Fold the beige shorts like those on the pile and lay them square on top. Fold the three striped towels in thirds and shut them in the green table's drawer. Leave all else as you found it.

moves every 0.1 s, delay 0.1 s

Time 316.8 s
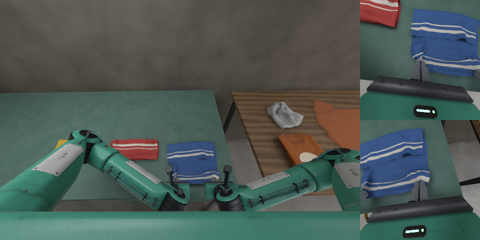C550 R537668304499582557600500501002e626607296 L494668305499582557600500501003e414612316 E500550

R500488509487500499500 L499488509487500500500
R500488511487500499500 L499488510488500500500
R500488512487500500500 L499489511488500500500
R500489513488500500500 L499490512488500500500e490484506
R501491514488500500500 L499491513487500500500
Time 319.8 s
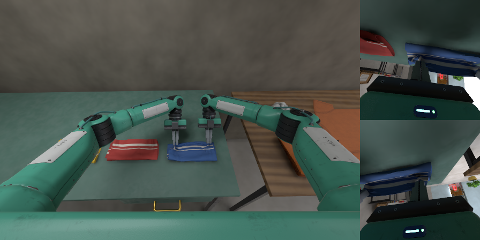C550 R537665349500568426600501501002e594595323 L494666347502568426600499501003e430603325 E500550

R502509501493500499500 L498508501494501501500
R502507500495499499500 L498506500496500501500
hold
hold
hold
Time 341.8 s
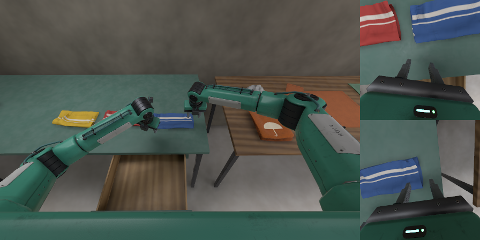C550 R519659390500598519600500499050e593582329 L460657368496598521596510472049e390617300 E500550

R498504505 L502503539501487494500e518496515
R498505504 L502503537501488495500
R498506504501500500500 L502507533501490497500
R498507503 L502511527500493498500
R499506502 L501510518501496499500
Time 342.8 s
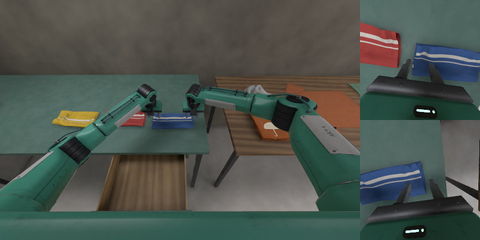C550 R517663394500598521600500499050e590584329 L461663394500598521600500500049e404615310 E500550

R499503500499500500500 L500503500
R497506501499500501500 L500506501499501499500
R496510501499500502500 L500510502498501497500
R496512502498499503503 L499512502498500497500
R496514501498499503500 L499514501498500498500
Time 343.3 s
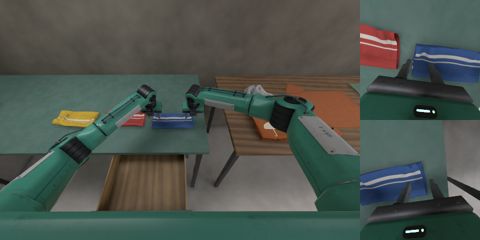C550 R516665395499598520600502499050e588586329 L461665395502598520600498499049e405616310 E500550

R498515500499500502500e495506499 L500514500499501498500
R499515499 L500514499
R500513499500500501500 L500513499
R499510499 L500510499
R500508499 L500508499
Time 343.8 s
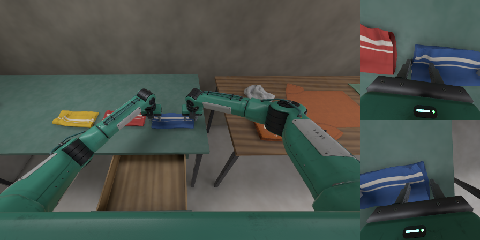C550 R515673395495598518600505500053e586590328 L460673395505598518600495498049e406618309 E500550

R500504499
hold
hold
R500500499 L500501499
R500501499 L500502499
R500502499 L500502499
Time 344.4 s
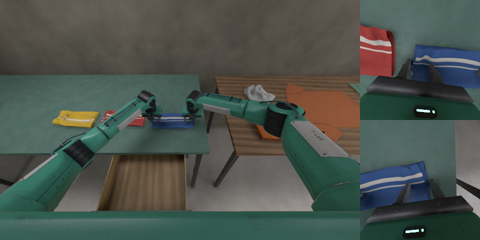C550 R515675395495598518600505500053e585591328 L460675395505598518600495498049e407618308 E500550

R500502499 L500502499
R500502499500500500497
R500502499500500500496 L500501499500500500497
L500501499500500500497
hold
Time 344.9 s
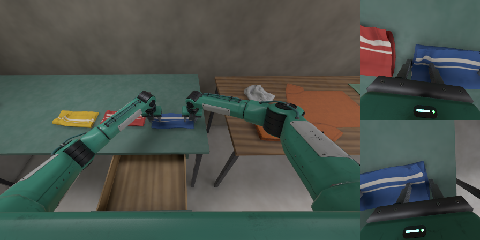C550 R515675395495598518600505500050e585591328 L460675396505598518600495498047e407619309 E500550

hold
hold
R499502499500500500495 L501501499500500500495
R497502499500500500490 L503502499500500500490
R497502499 L503502500
R498502499500500500490 L503501500500500500490
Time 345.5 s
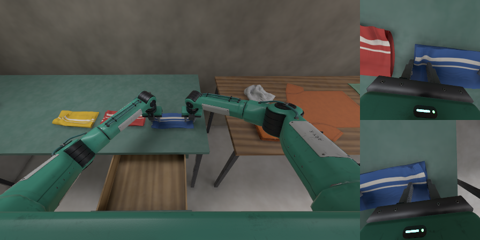C550 R514675395495598518600505500040e584591328 L461675396505598518600495498036e407619309 E500550

R497502500 L503502499
R498502500500500500493 L502502499500499500495
R497502499 L503502499
R498502499500500499492 L502502499500500500493
R498502499 L503502499
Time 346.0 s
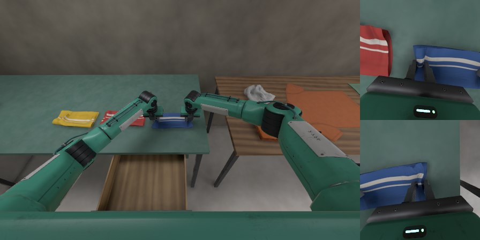C550 R512675395494598518600506500016e583592328 L463675396506598518600494499014e408619309 E500550

R498502499500500500492 L502502500500500501493
R497502499500500500492 L503502500500500501493
R498503500 L501502500
R497502499 L502502499
R497502499 L503502499
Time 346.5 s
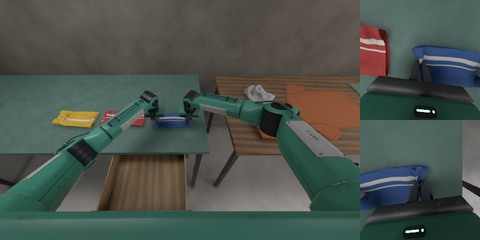C550 R511675396495598518600505500007e581592329 L464675396505598518600495499007e409619309 E500550

hold
hold
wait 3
R500498499 L500498499
R500493499 L501493499
R500487499 L501486500
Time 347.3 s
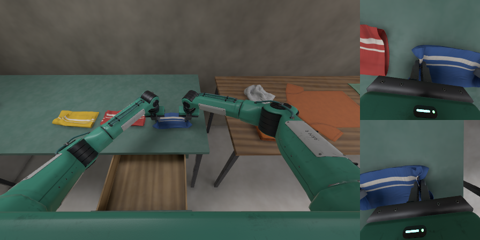C550 R510675395495598518600505500006e581591329 L464675395505598518600495498006e409619309 E500550

R500481498500500500495 L500480499
R499478495e507485503 L498477495
R498476492 L497476492499500500500
R495475488499500500500 L495476487e486493500
R493478483 L493478483499500500500
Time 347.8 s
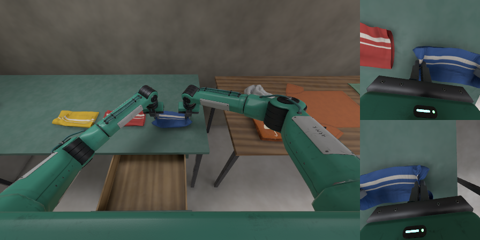C550 R510665393495598518600505500004e585586330 L464665394505598517600495498006e406617310 E500550

R490482479 L490483479499500500500
R490487478499500500500 L490488478
R491491478 L491492477499500500500
R491494478499500500500 L490494477
R490496476 L490496476499500500500
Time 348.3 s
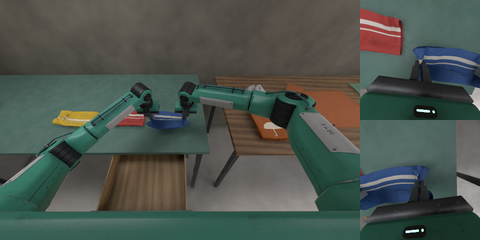C550 R505656383495599516600505500004e588582330 L459656384505599516600495498006e397616306 E500550

R489497474499500500500 L489497475
R490498476e499498501 L490498477499500500500
R491499479 L492500479
R493500485 L494500484499500500500
R496500489 L495500488
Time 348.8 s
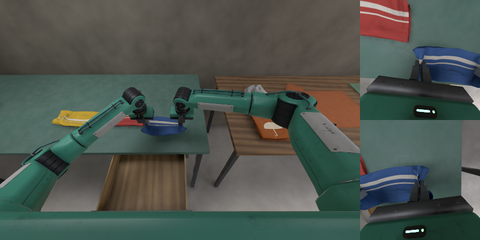C550 R500654371495599515600505500004e588582330 L454654372505599515600495498006e388617299 E500550

R498500494 L498500494
hold
hold
hold
R499500495 L498500495
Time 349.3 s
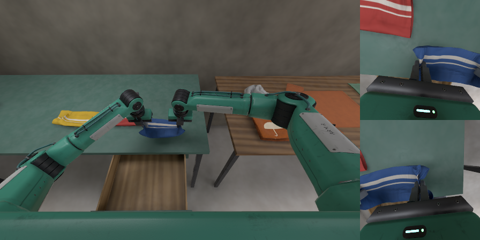C550 R499654369495599514600505500004e588582330 L453654369505599514600495499006e386618297 E500550

R497500490 L496500490
R494500485 L493500485
R491500480 L492500481
R489501476 L490501476
R489501473 L489501473
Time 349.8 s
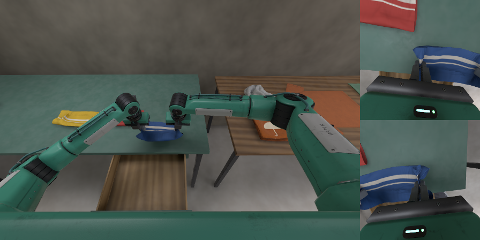C550 R496654362495599515600505500004e587583330 L450654362505599515600495499006e382618293 E500550

R489501472e495500501 L489501472
R490501473 L490501472
R490500473 L490500473
R490500472 L491500473
R491501472 L491502472
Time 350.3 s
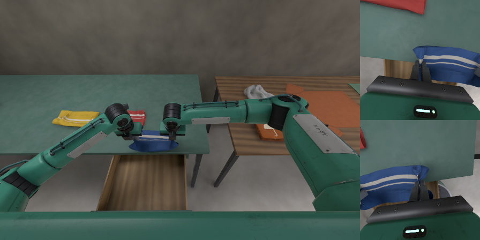C550 R490654347495599515600505500004e584585330 L444654348505599515600495498006e373617282 E500550

R491503472 L491503471
R491506471 L491506470
R491509469e491508499 L491509470499500499500
R492511469e491509499 L492511470
R492512472e491511498 L493513471e485492479
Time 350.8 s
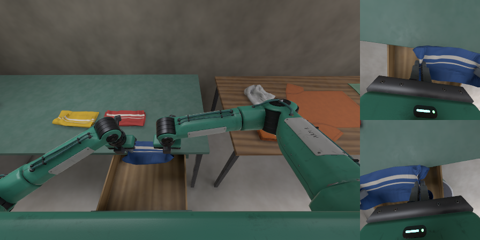C550 R485657332495599514600505500004e580589330 L439657332506599514600495498006e364615270 E500550

R494515476e492512497 L495515476
R496516480 L495516481
R497519485 L497518484
R497522488 L497521488
R498526491500500501500 L498526490
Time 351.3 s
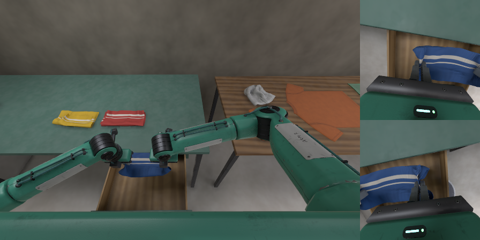C550 R482666321495599514600505500004e576595328 L437666322506599514600494498006e359613261 E500550

R499530492 L499530492
R500531494e496514493 L500531494
R499530496e495512494 L500530496
R500530498e496513494 L500530499501500500500
R500530500501500500500 L501530500
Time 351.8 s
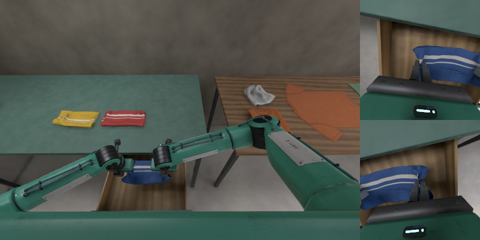C550 R481681318495599514600505500004e574603325 L436682319506599514600494498006e360616256 E500550

R501529502 L501529502502500500500
R501528503502500500500 L501528504
R501526508 L500526508
R501524513502500500500e495506496 L500524513502500500500
R501520516e495503498 L501519516
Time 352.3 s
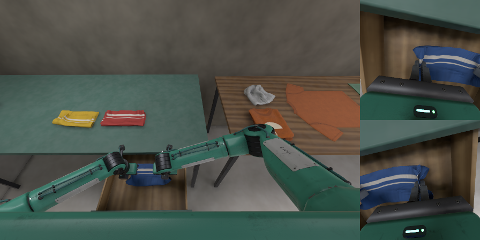C550 R481696322495599516600505500004e572610321 L436696322506599516600494498006e364621254 E500550

R500515514 L501515514
R501510511 L501510511
R501506507 L500506508
R501505504
hold
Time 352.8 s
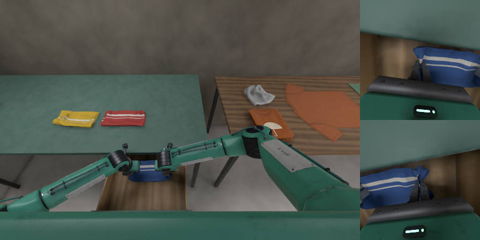C550 R481702328495598517600505500004e570612320 L436703328506598517600494498006e368625257 E500550

hold
hold
R502501500500500499510 L500500500501500501504
R503500500500500498528 L498500500501499502526
R507500499500500497500 L494500500500499503500
R511498499500501497523 L490499499500500503522
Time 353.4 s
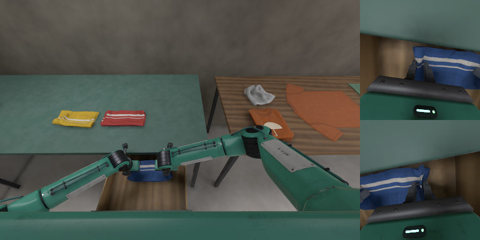C550 R482702328496598517600504500029e570612320 L435703328504598518600496499031e368625257 E500550

R513497499500501498500 L488497499500500503500
R511495498500500498500 L489495498
R507486496e506490506 L492485497500499501500
R503476494e506487508 L496476494
R501472493e506487507 L500472492
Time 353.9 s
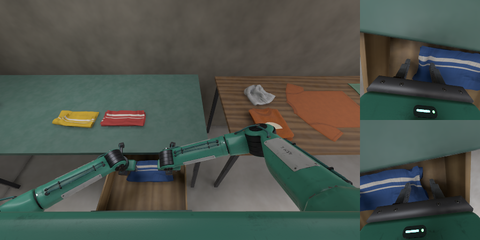C550 R487699327500598517600500500052e573609321 L430699328500598518600500499053e365622256 E500550

R501474492499500500503e504489505 L500474491499500500500
R500475491e504489505 L500474491498500500500
R499477490498500500500e503491505 L500476491
R499479490e502492504 L502479491498500500500
R500482491499501500500e501493503 L502482490
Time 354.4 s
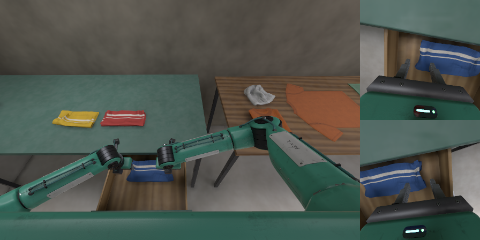C550 R487685323500599516600500500055e575603325 L430685324500599516600500500053e360616256 E500550

R500487493 L501486492
R500492495499500500500 L501491494
R500496497 L501496497
hold
hold
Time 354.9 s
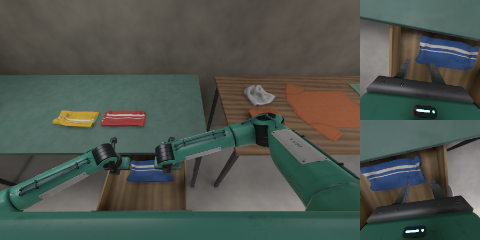C550 R487678320500599514600500499055e576601326 L430678320500599515600500500053e358614255 E500550

hold
B500503500
B501513500
B501527499
B501541498
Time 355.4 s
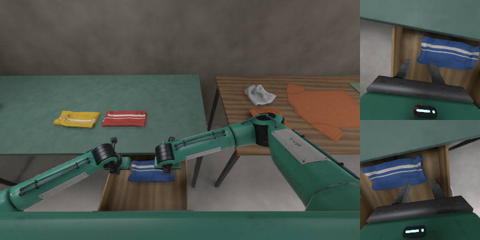C550 R486678320500599514600501499055e576601326 L429678320500599515600500500053e358614255 E500550

B501551498
B502558499
B502562498
B502561498
B502557498
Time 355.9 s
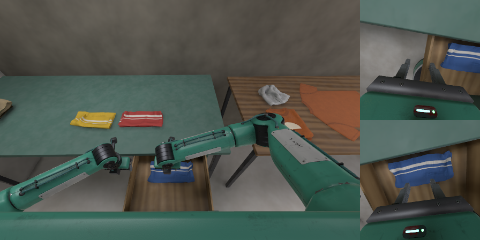C550 R487678320500599514600500499055e579601326 L430678320500599515600500500053e362614255 E500550

B502550499
B501540499
B501527499
B500513500
hold
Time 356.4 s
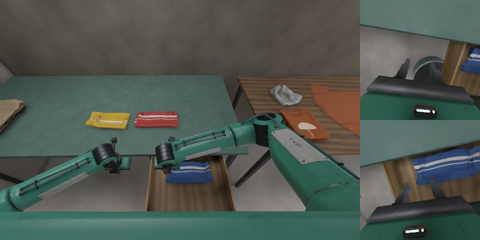C550 R487678320500599514600500499055e578601326 L431679321501599515600499500053e360614255 E500550

hold
hold
hold
hold
hold
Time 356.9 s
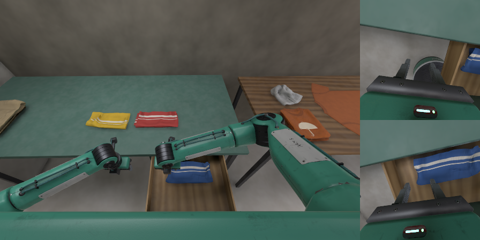C550 R487678320500599514600500499055e576601326 L430678320500599515600500500053e358614255 E500550

hold
R501493500 L501493500
R502485501500500500497 L502485501
R503476504 L503476504
R503471508500499500500 L503470507
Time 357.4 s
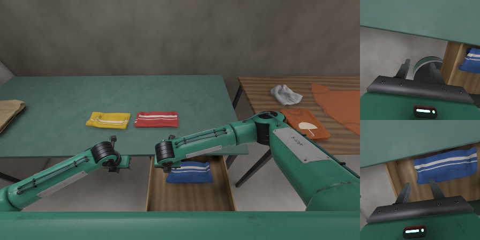C550 R487674321500599514600500499052e577600326 L431674321500599515600500500053e358613256 E500550

R504471512e506480508 L504471511
R504474518 L504474516499499500500
R504480525501500500500 L504480524
R504485532 L504485531501500501500
R504489538 L504488538
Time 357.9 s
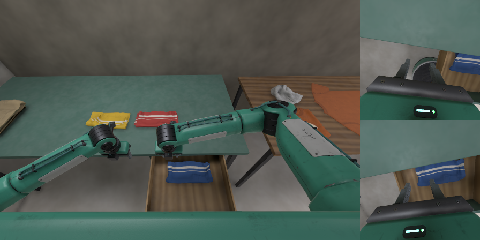C550 R489660331500599515600500500052e580590330 L432660331500599514600500501053e360612264 E500550

R503490543e502486504 L503490544
R503493545501500500500e499487504 L503493546501500500500
R503495545e498491503 L503495546
R503498543e496493503 L503498543
R503500541 L502499542501500500500
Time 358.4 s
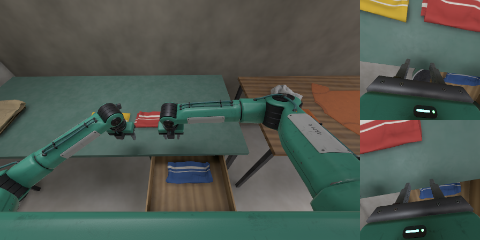C550 R490656354500599515600500500052e581584331 L434656354500599515600500500053e369615279 E500550

R503502540501500500500 L502501540502500499500
R502502540502499501500 L503502540
R502503540 L502503541
R503504540 L502504541501500500500
R502506539501500501500e484499502 L502505540
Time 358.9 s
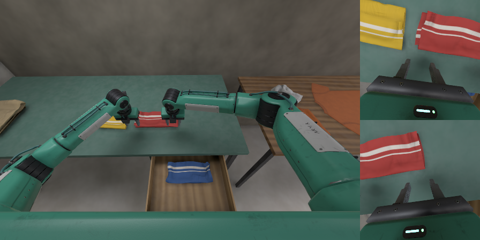C550 R491657377499599516600501501052e576583332 L434657377501599516600499500053e379615292 E500550

R502507538 L502506538501500499500
R502508533501500501500 L502509533
R502511526 L501511526501500499500
R501510518501500501500 L501509519
R501507512 L501507513
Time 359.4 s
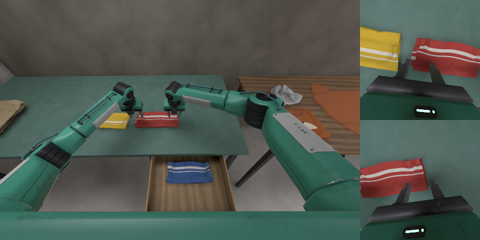C550 R492662395497599517600502501052e567585332 L435662395503599516600497500053e390614303 E500550

R501503506 L501504505501500500500
hold
R501500499500500501500
hold
hold
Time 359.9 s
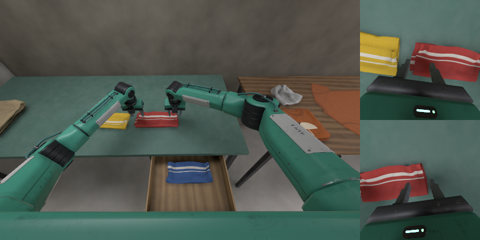C550 R492663397496598517600504501052e565586332 L435663397503598517600497500053e393614305 E500550

hold
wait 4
R499503499 L500502499
R498507499 L500506500500500499503
R497511500 L500511500
R498514500500500501500 L499513500
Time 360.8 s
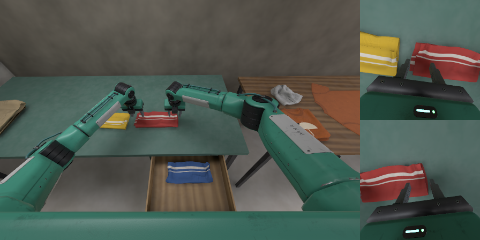C550 R491665397496598517600504501052e565587332 L435665397504598517600496500056e393614305 E500550

R498515500 L499515500500501499500
R499515500 L500515500
R500515499 L500515499
R501514499 L500514499
R500511499 L501511499
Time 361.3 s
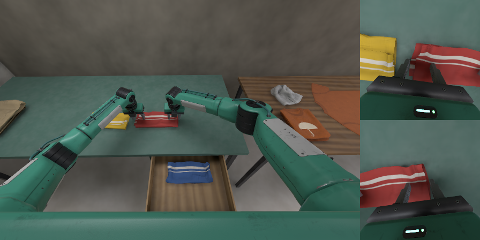C550 R491672398495598517600505501052e561592330 L435672397505598517600495499056e394616304 E500550

R500508499e496501499 L501508499
Le499499501
hold
R501503499500500501500
hold
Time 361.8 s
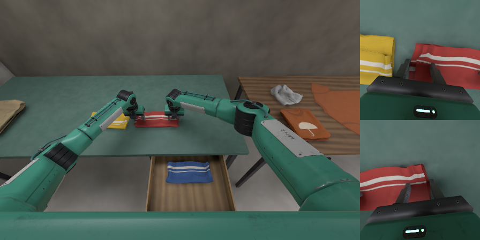C550 R491675398495598517600504501052e560592330 L435675398505598517600495499056e394617304 E500550

hold
R499502499500500500493 L501501500500500500492
R498502499500500500490 L503501500500500500490
R497502499500500501490 L504501499500500500490
R497502499500500501490 L504501499500500500490
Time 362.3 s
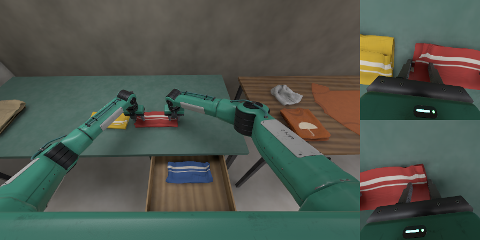C550 R490675398495598518600505501042e560592330 L435675398505598517600495499046e395616304 E500550

R497501499 L504501499500500500490
R497501499500500500490 L503501500501500500490
R497502499 L504501500501500500490
R498501499500500500493 L503501499500500500490
R497501499 L503501499
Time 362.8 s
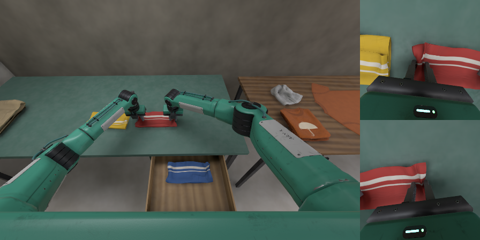C550 R488675398495598517600505501022e558592330 L437675398505598518600495499023e395617304 E500550

R498502499500500500492 L503502499500500500492
R497501499500500500492 L503501499500500500492
R499502499 L502501499500500501495
R498502499 L503502500500500501495
R499502499 L503502500
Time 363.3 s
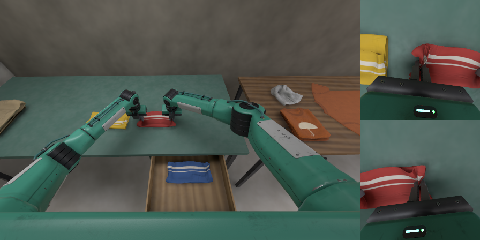C550 R486675398494598517600505501006e556593330 L439675397505598517600495499005e396617305 E500550

R499502499
hold
hold
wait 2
R500497499 L500497499
R500492499 L500491499
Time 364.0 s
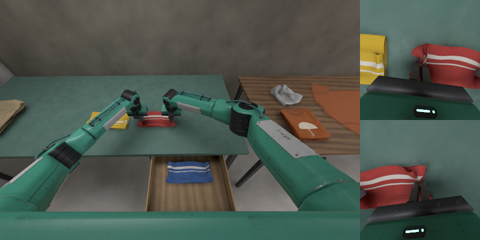C550 R486675398495598517600505501006e556593330 L440675398505598517600495499005e397617305 E500550

R500485499500500500495 L500484499
R501479498 L501479497
R503475494 L504476494
R505475489e518485505 L506475489499500500500
R508476483e524486504 L508476483
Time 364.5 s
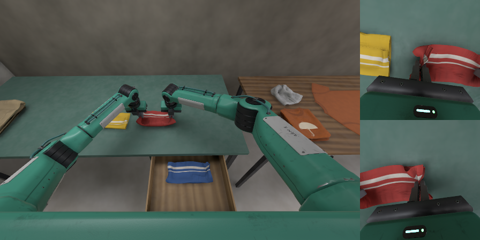C550 R487665396495598517600505501004e560589331 L441665396505598517600495499005e395615305 E500550

R511477478499500500500e527488503 L510478477
R513482475e528491501 L512483474499500500500
R513487474e527493499 L513487474
R513493474499500500500 L513492474
R513495475 L513496474499500500500
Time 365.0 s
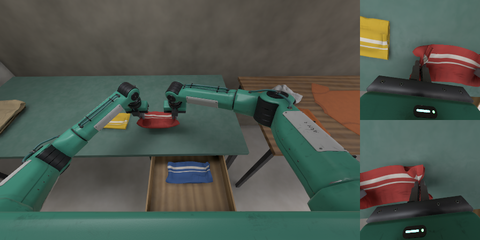C550 R492656384495599516600505501004e575583333 L446656384505599516600495499005e390615302 E500550

R514496475498500500500 L515497474498500500500
R515497474 L515497475
R516498474 L516498474
R516499473e522497495 L516499472499500500500
R516499472499500500500 L517499471
